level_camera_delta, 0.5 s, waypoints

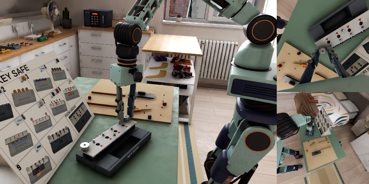R -28 398 727, 0 100 1, -74 0 -67, 33. Base. Camera 476, 2 40 92, 100 -5 0

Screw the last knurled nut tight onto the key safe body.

R500501500500395500467
